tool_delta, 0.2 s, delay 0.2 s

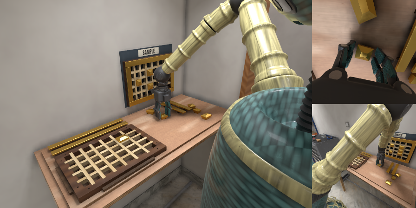R 24 492 961, 1 100 0, 88 0 48, 56. Camera 533, -1 41 91, 100 3 0

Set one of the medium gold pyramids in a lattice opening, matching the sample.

R500500500500500500460
